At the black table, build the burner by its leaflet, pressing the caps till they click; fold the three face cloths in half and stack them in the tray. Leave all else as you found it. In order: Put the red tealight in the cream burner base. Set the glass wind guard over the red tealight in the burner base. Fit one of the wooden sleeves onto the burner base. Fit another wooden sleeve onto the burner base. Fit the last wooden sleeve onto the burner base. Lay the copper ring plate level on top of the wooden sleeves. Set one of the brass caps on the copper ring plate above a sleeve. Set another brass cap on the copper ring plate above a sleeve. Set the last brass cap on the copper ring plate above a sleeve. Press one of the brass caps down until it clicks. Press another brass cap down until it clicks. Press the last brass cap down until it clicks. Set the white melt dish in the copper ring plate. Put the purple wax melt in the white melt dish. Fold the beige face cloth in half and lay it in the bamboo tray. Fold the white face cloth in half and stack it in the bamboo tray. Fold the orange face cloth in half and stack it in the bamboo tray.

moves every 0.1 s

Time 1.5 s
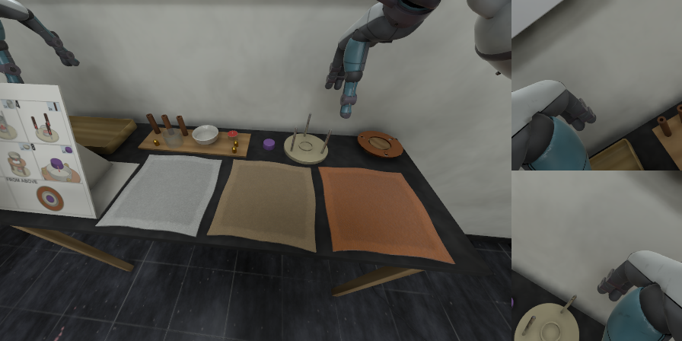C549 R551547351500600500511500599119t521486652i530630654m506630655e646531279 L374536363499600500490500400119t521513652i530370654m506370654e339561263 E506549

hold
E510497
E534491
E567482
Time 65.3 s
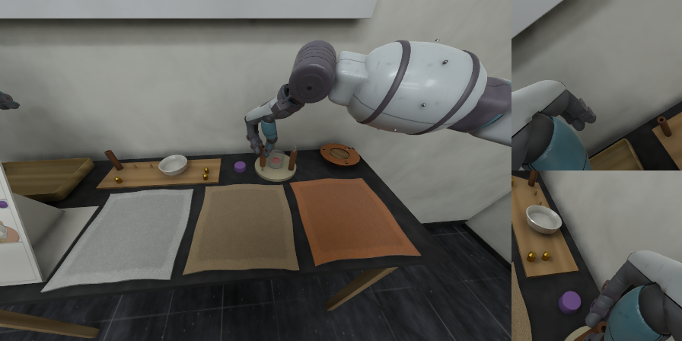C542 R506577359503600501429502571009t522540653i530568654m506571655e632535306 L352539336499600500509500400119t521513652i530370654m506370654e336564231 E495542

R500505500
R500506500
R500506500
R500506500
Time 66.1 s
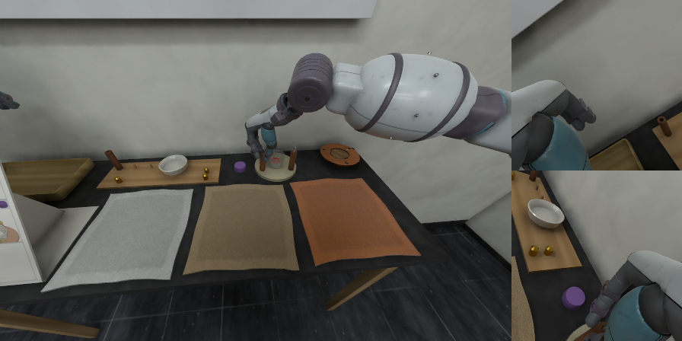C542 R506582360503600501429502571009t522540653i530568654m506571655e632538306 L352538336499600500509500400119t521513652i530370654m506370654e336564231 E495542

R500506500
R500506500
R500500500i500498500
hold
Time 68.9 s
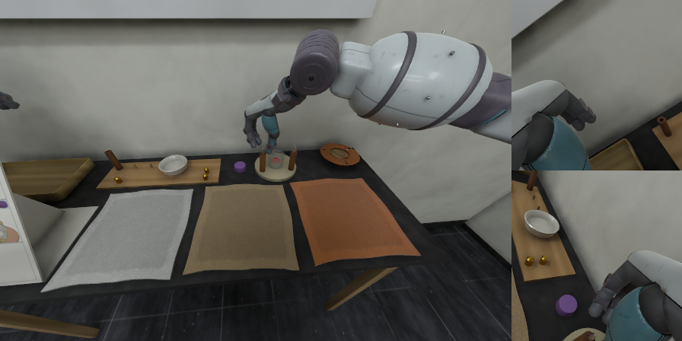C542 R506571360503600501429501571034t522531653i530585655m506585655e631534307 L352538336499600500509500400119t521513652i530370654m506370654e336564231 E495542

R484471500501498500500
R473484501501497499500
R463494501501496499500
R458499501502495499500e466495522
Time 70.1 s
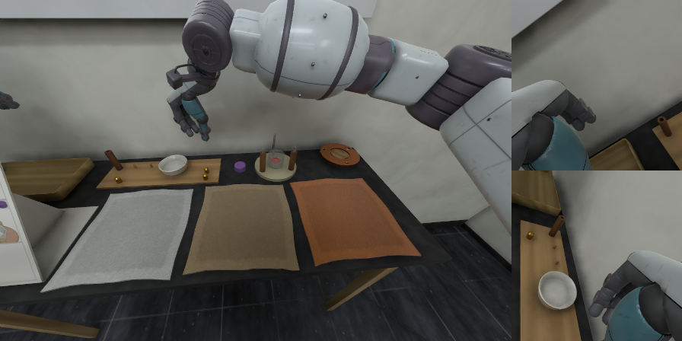C542 R459563361507599509418501557034t522531653i530585655m506585655e588524328 L352538336499600500509500400119t521513652i530370654m506370654e336563231 E495542

R457501501502495499500
R456501501502495499500e459497508
R456501500503495499500e459496506
R456501500503495500500e460496504
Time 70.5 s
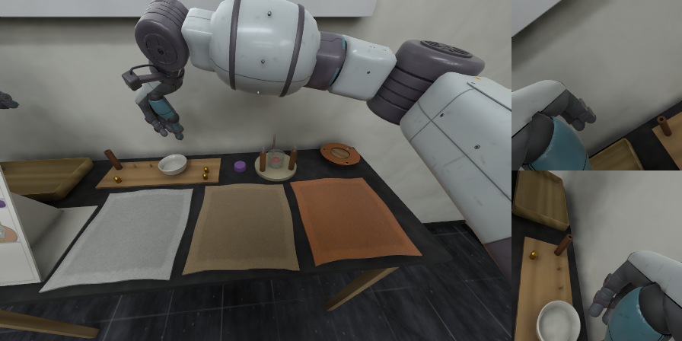C542 R438563361508599513413501549034t522531653i530585655m506585655e569523332 L352538335499600500509500400119t521513652i530370654m506370654e336563231 E495542

R457500500503496500500
R457502501502497500500
R456503501502497500500
R456503501501497500500e459498498
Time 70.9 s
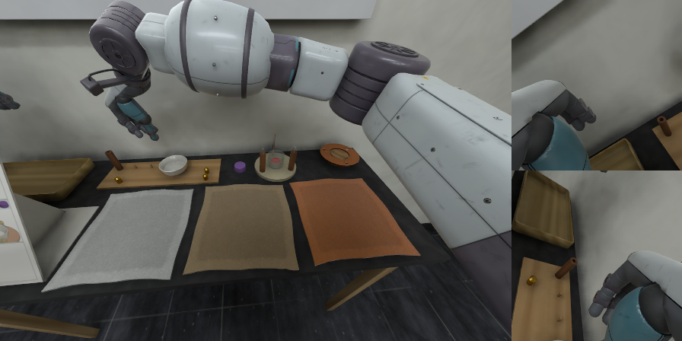C542 R418564362508598516411500545034t522531653i530585655m506585655e550524333 L352539336499600500509500400119t521513652i530370654m506370654e336564231 E495542

R457502501501498500500
R457501501502498500500
R456503500502498500500e458492492
R456503501e459484489
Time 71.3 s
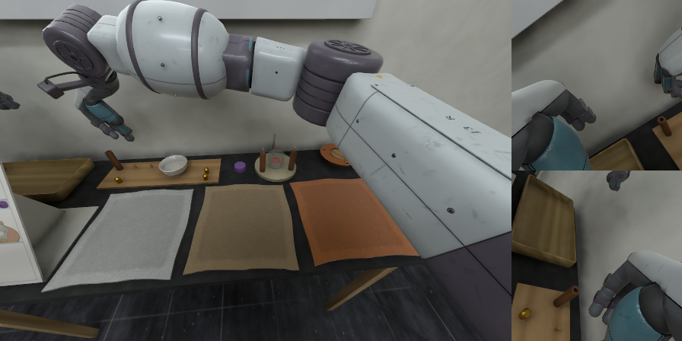C542 R399565362509598517409501542034t522531653i530585655m506585655e531521330 L352538336499600500509500400119t521513652i530370654m506370654e336563231 E495542

R457503502502498501500e460489488
R460505501
R466510501501498501500
R479519501501499500500
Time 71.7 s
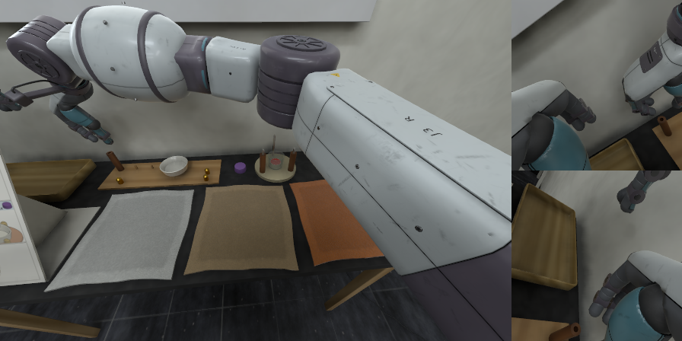C542 R384568363508598518408500540034t522531653i530585655m506585655e514522326 L352540336499600500509500400119t521513652i530370654m506370654e336564231 E495542

R491523502
R498521501
R501515500
R501508500
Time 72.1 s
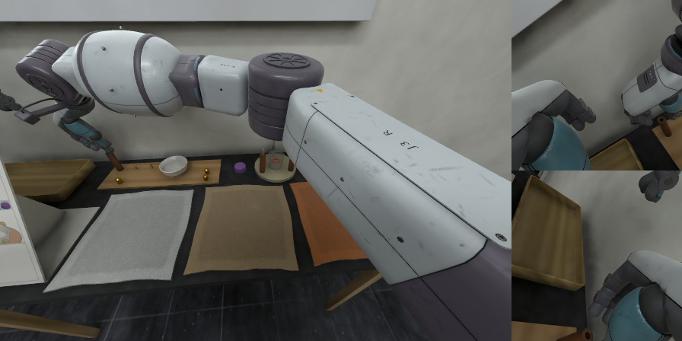C542 R380577364508598519408500539034t522531653i530585655m506585655e512527325 L352540336499600500509500400119t521513652i530370654m506370654e336564231 E495542

hold
hold
hold
R500503500
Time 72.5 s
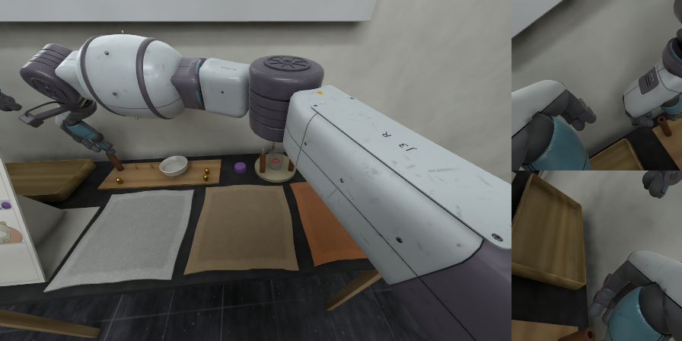C542 R380578364508598519408500539034t522531653i530585655m506585655e512527325 L352540336500600500509500400119t521513652i530370654m506370654e336564231 E495542

R500506500
R500511500
R500513500
R500513500
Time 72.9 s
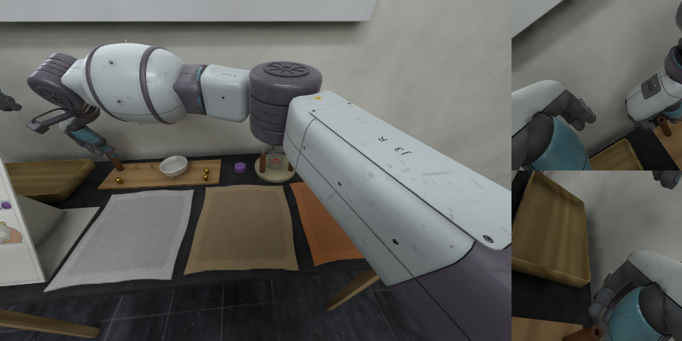C542 R380582364508598519408500539034t522531653i530585655m506585655e512530326 L352540336499600500509500400119t521513652i530370654m506370654e336564231 E495542

R500510500
R500508500
R500505500
R500503500
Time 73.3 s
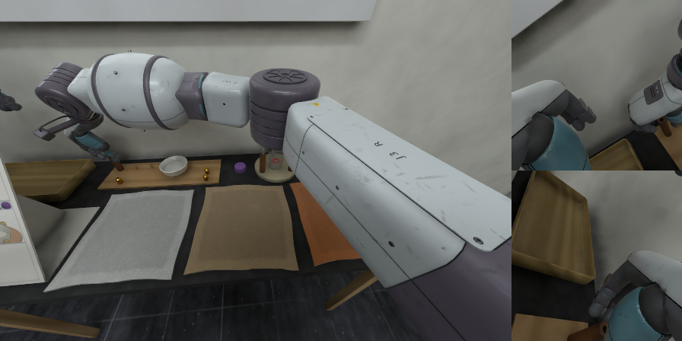C542 R380586364508598519408500539034t522531653i530585655m506585655e512532326 L352540336499600500509500400119t521513652i530370654m506370654e336564231 E495542

hold
hold
hold
Rt500504500i499497500m500496500
Rt500506500i499495500m500494500
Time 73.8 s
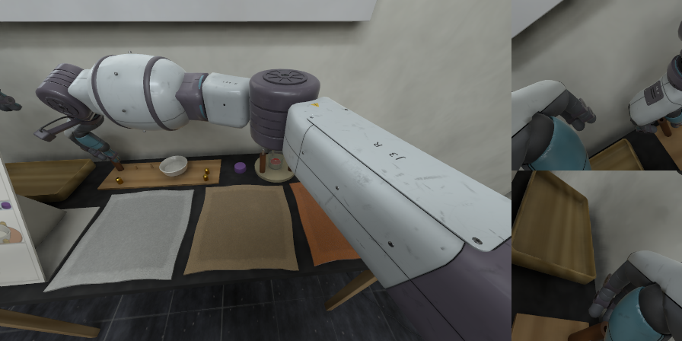C542 R380586364508598519408500539030t522533653i530583655m506583655e512532326 L352540336499600500509500400119t521513652i530370654m506370654e336564231 E495542

Ri500495500m500494500
Rt500505500i500495500m500494500
Rt500504500i500495500m500494500
Rt500504500i500495500m500494500
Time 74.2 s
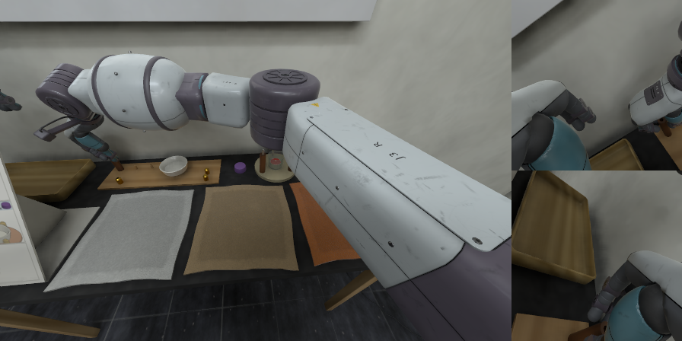C542 R380586364508598519408500539017t522539653i530577655m506575655e512532326 L352540336499600500509500400119t521513652i530370654m506370654e336564231 E495542

Rt499505500i500495500m500494500
Rt499505500i500495500m500494499
Rt499500500i500495500m500499499
Ri500495500
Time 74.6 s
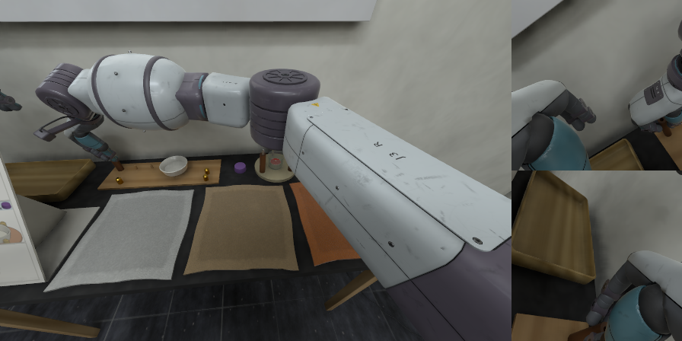C542 R380586364508598519408500539012t521539654i530571655m506573655e512532326 L352540336499600500509500400119t521513652i530370654m506370654e336564231 E495542

Rt500504499i500499500m500497499
Rt501509498i500499499m500496499
Rt501511498i500498499m500496499
Ri500497498m500496498
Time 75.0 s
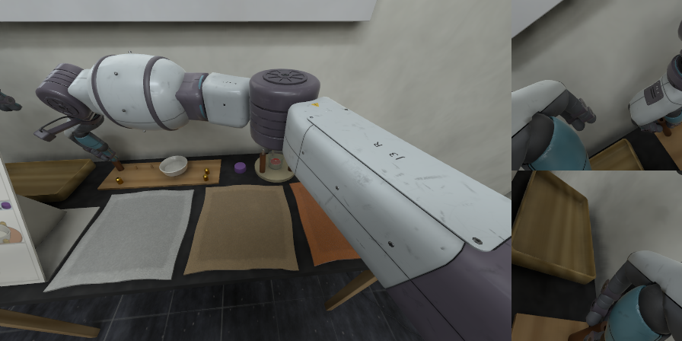C542 R380586364508598519408500539010t522542654i530571655m505573655e512532326 L352540336499600500509500400119t521513652i530370654m506370654e336564231 E495542

Rt500508498i500496499m500495498
hold
Rm501495498
hold
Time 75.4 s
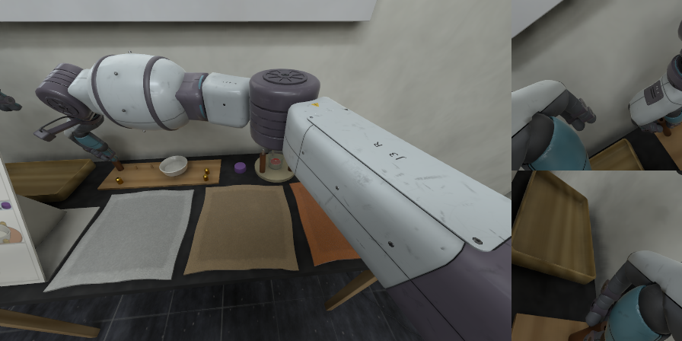C542 R380586364508598519408500539009t522542654i530570655m505573655e512532326 L352540336499600500509500400119t521513652i530370654m506370654e336564231 E495542

hold
R500491500
R500481500e501488499
R501469500e500482499
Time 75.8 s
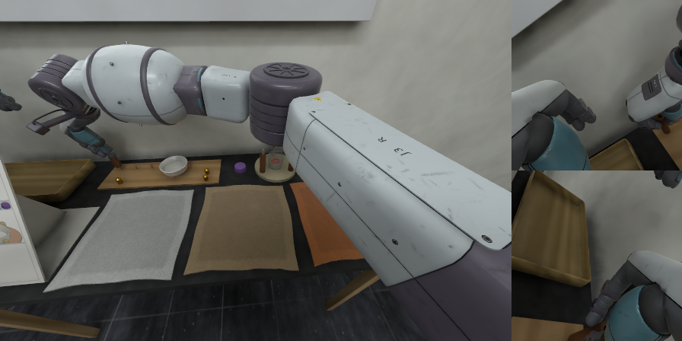C542 R380581363508598519408500539010t522542654i530570655m506573655e512530325 L352540336500600500509500400119t521513652i530370654m506370654e336564231 E495542

R503462500e501481499
R508464501e508480500
R516471502
R527481502
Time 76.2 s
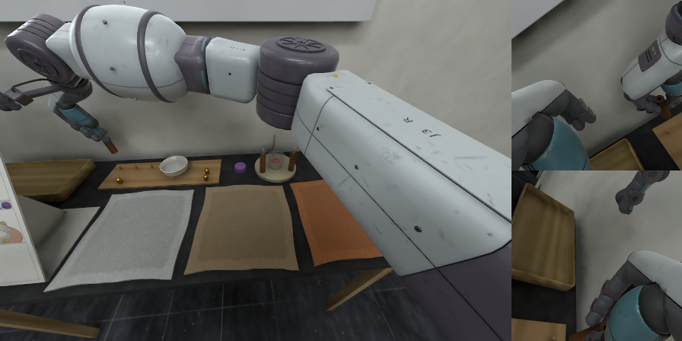C542 R385566364508598520408500539010t522542654i530570655m506573655e516522326 L352540336500600500509500400119t521513652i530370654m506370654e336564231 E495542

R536490503
R541493505e542495510
R542494505499499500500t500509497i500496498e542496509
R542495505t500510497i499495498m500494498e541499508
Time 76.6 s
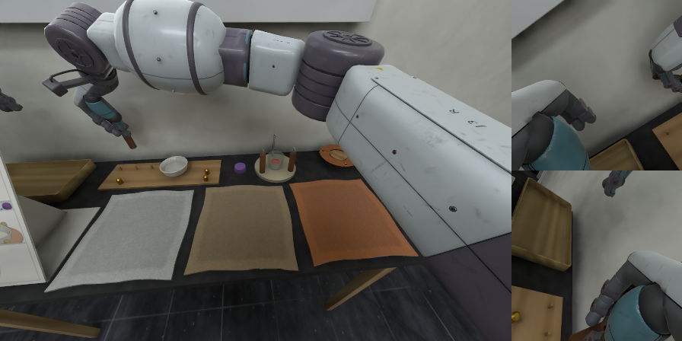C542 R402564366507598519408499539009t522542654i530570654m506573655e533520330 L352540336500600500509500400119t521513652i530370654m506370654e336564231 E495542

R542497504t500511497e541500506
R542495505e541498504
R543494505e542497502
R543496504t500510497
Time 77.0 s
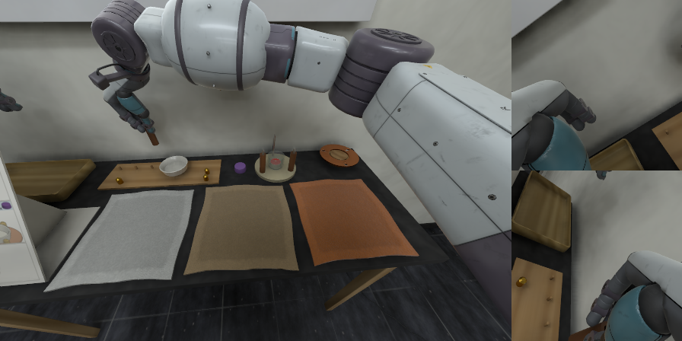C542 R421562368507598520408499538009t522542654i529570654m505573656e551520333 L352540336500600500509500400119t521513652i530370654m506370654e336565231 E495542

R542494504
R542496504
R543496505e538499497
R543495505e540499495
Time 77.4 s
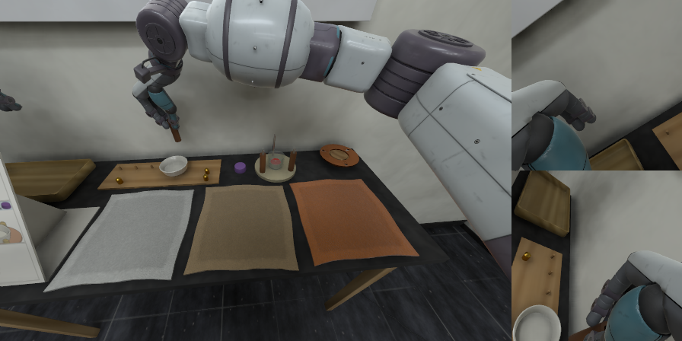C542 R439559369508598519408499538009t522542654i529570654m505573656e569520332 L352540336500600500509500400119t521513652i530370654m506370654e336564231 E495542

R542494505e538500494
R542494505e537501493
R542496505t500509498i500496499e538500491
R542495504t500510497
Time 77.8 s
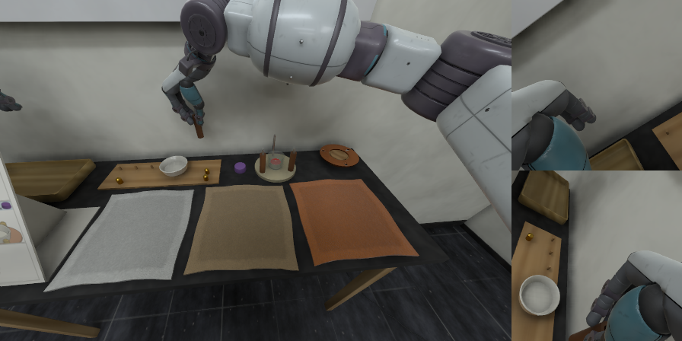C542 R458557371507598519408499538009t522542654i529570655m505573656e586521329 L352540336500600500509500400119t521513652i530370654m506370654e336564231 E495542

R542495504i500495498m501494497
R542496505t500509497i500496498
R542496506t500510497i500495498e534501487
R542498507i500496499e533501486
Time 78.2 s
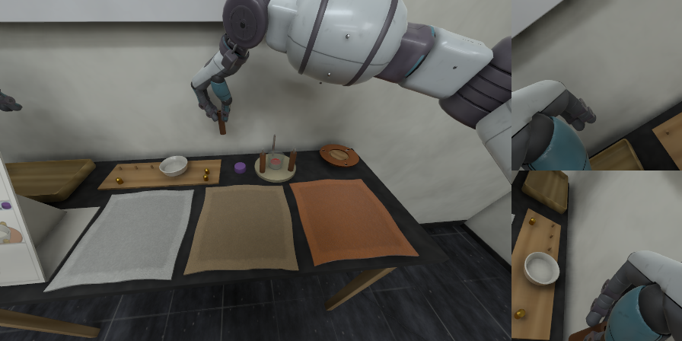C542 R476555374508598519408500538009t522542653i530570654m506573655e601522323 L352540336500600500509500400119t521513652i530370654m506370654e336564231 E495542

R542499507e531504486
R542499508e531505485
R542501509e531507484
R542500509e528505484
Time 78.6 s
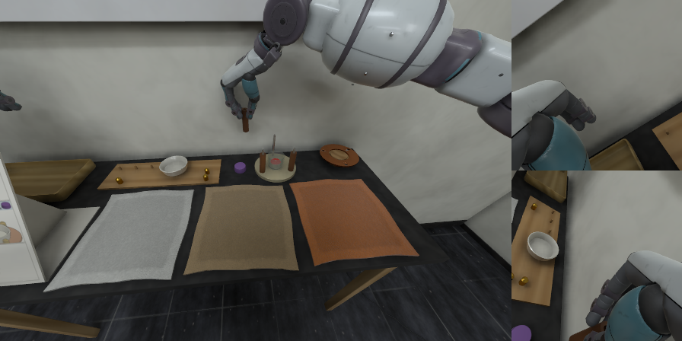C542 R495555377507598519408499538009t522542653i530570654m506573655e615524317 L352540336500600500509500400119t521513652i530370654m506370654e336564231 E495542

R542501509e528506483
R542500509e526505483
R540501509e523505484
R534502507e519504486
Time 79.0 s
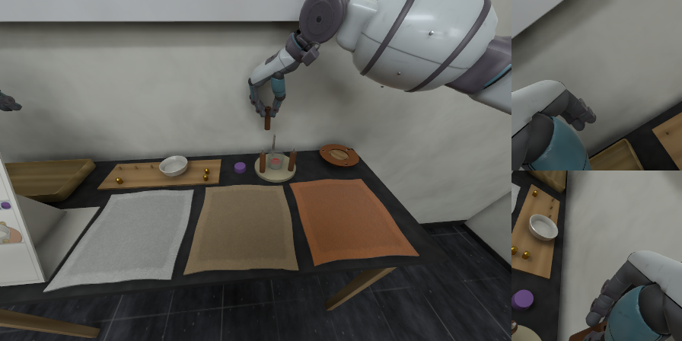C542 R512556381507598519408500538009t522542653i530570654m506573655e627527309 L352540336500600500509500400119t521513652i530370654m506370654e336564231 E495542

R525505505e516504488
R513509503
R504511502
R500508501
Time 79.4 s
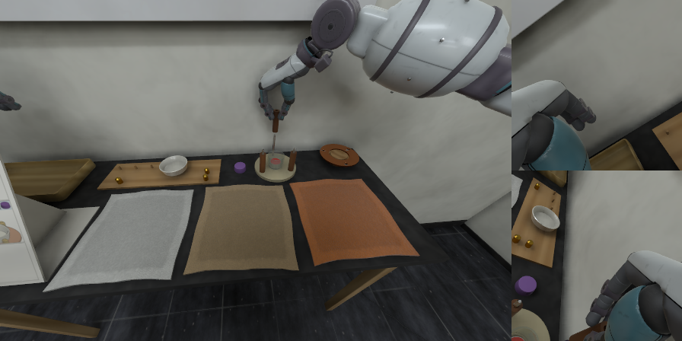C542 R517559382507598519408500538009t522542653i530570654m506573655e631528306 L352539336500600500509500400119t521513652i530370654m506370654e336564231 E495542

R500503500
hold
hold
hold
R500501500499500500500
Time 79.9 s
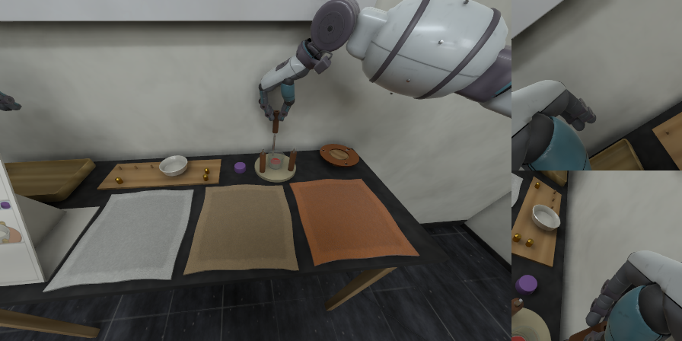C542 R518559382508598519408500538009t522542653i530570654m506573655e632529306 L352539336499600500509500400119t521513652i530370654m506370654e336564231 E495542

R500501500498500501500
R500502500497500502500
R500502500497500502500
R500503500
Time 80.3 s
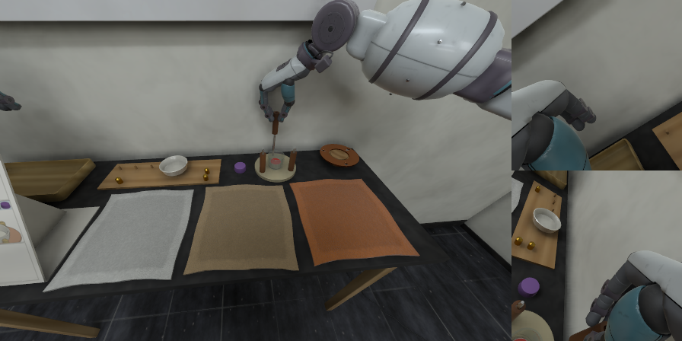C542 R517560381506599515408499538009t522542653i530570654m506573655e631530306 L352539336499600500509500400119t521513652i530370654m506370654e336564231 E495542

R500504500
R500506500
R500506500
R500506500
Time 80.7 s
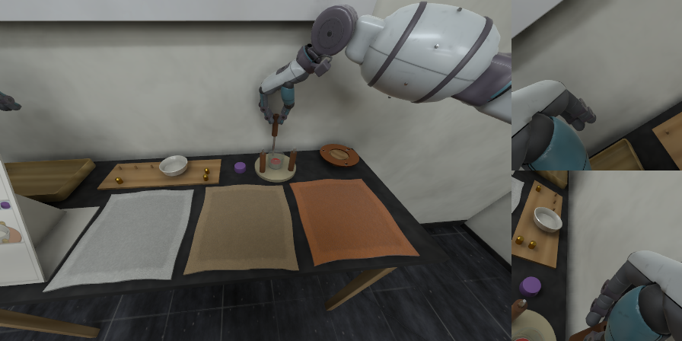C542 R517562381506599515408499538009t522542653i530570654m506573655e632531306 L352539336499600500509500400119t521513652i530370654m506370654e336564231 E495542

R500506500
R500506500
R500505500
R500505500
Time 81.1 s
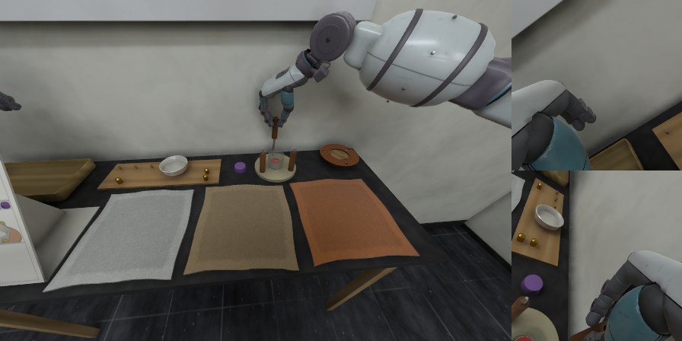C542 R517564381506599515408500538009t522542653i530570654m506573655e632532306 L352539336499600500509500400119t521513652i530370654m506370654e336564231 E495542

R500505500
R500506500
R500506500
R500505500
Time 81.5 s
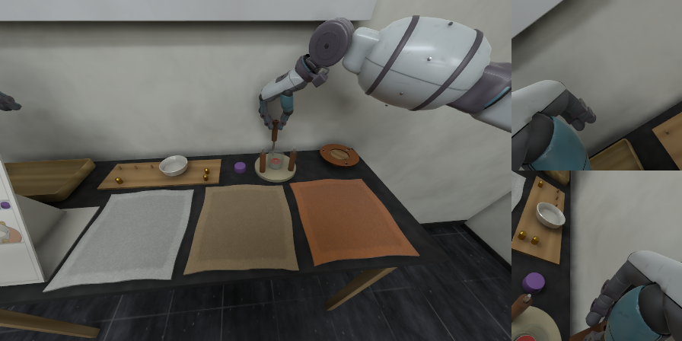C542 R517567381506599515408499538009t522542653i530570654m506573655e632533306 L352539336499600500509500400119t521513652i530370654m506370654e336564231 E495542

R500505500
R500506500
R500506500
R500505500
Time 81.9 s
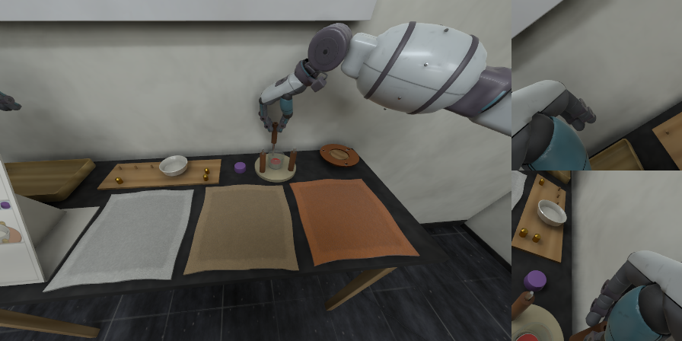C542 R517570381506599515408499538009t522542653i530570654m506573655e632534306 L352539336499600500509500400119t521513652i530370654m506370654e336564231 E495542

R500505500e501499499
R500505500
R500505500
R500506500
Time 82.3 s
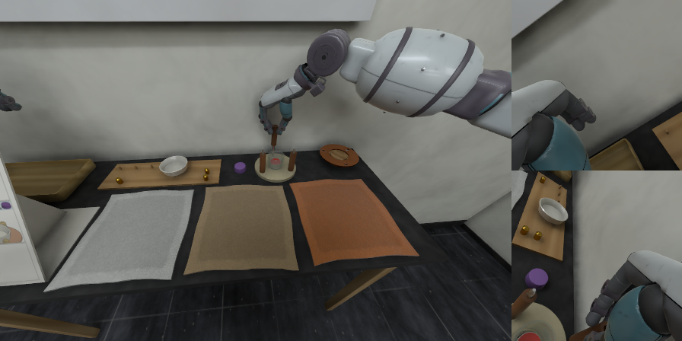C542 R517572382506599515408499538009t522542653i530570654m506573655e633535306 L352540336499600500509500400119t521513652i530370654m506370654e336564231 E495542

R500506500
R500506500
R500506500
R500505500
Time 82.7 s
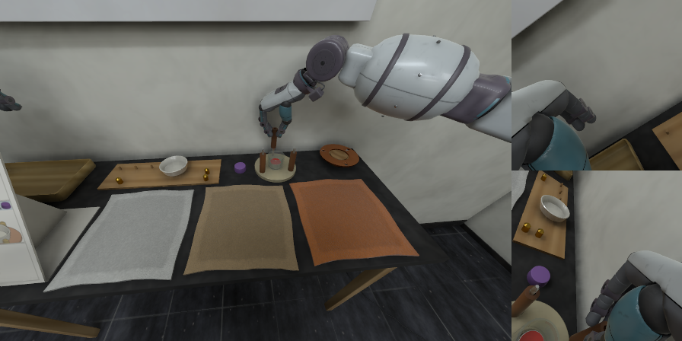C542 R517575382506599515408499538009t522542653i530570654m506573655e633536305 L352540336499600500509500400119t521513652i530370654m506370654e336564231 E495542

R500505500
R500506500
R500506500
R500506500
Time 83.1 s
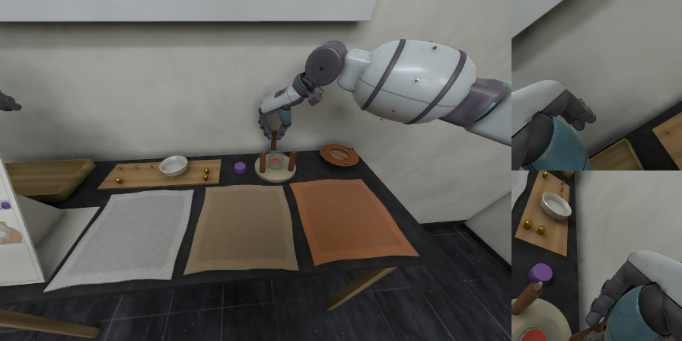C542 R517577382506599515408500538009t522542653i530570654m506573655e633537305 L352540336499600500509500400119t521513652i530370654m506370654e336564231 E495542

R500505500
R500505500
R500505500
R500506500
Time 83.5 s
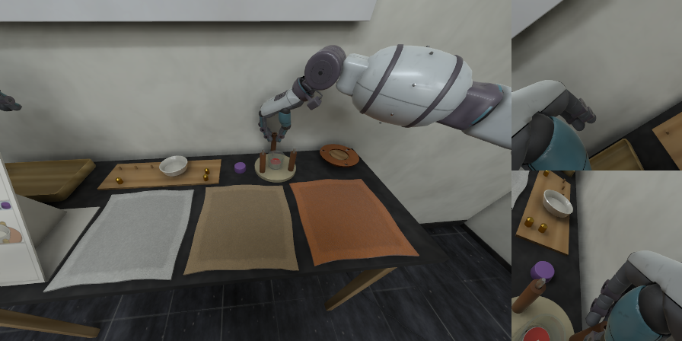C542 R517579382506599515408499538009t522542653i530570654m506573655e633538305 L352540336499600500509500400119t521513652i530370654m506370654e336564231 E495542

R500506500
R500506500
R500505500
R500505500
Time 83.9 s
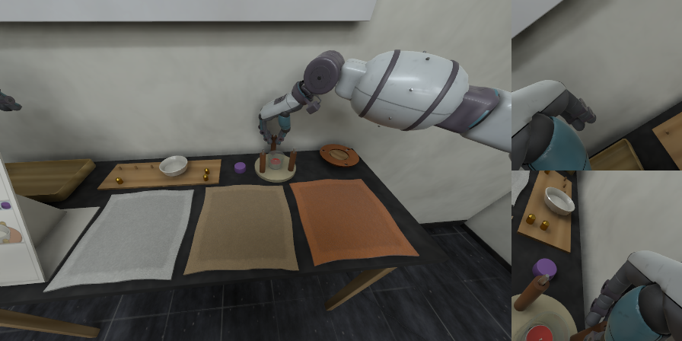C542 R517582382506599515408499538009t522542653i530570654m506573655e633540305 L352540336499600500509500400119t521513652i530370654m506370654e336564231 E495542

R500505501e500499500
R500506501e500499500
R500505500
R500506500
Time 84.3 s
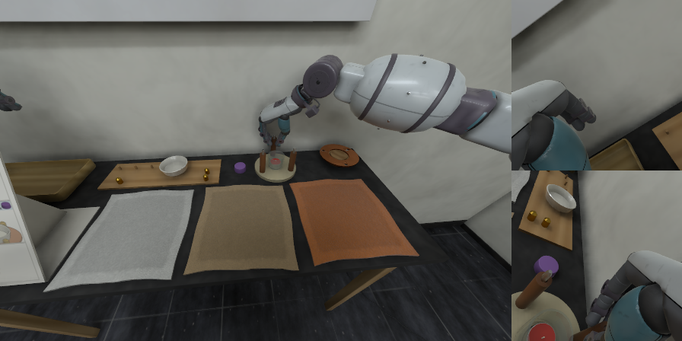C542 R517584382506599515408500538009t522542653i530570654m506573655e633540305 L352540336499600500509500400119t521513652i530370654m506370654e336564231 E495542

R500505500
R500503500
R500500500
hold
